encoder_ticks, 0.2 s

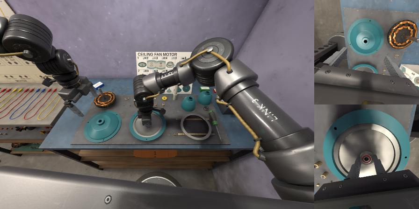R joints 101 -18 -119 86 -58 13 95, 436 95 39, 0 0 -100, -98 -18 0, 37. L joints 136 51 -132 127 -71 20 65, 414 364 209, 0 0 -100, 100 -7 0, 110. Torso joints 696. Base. Head 6 50. Camera 127 8 588, 64 6 -77, 10 -100 0
3199,1842,698,3030,1385,2191,3125,37,3600,2630,546,3499,1242,2270,2788,110,696,0,0,2048,2113,2616

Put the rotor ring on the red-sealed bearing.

3223,1854,715,3051,1377,2203,3121,46,3577,2600,564,3511,1261,2262,2796,70,696,0,0,2048,2112,2616
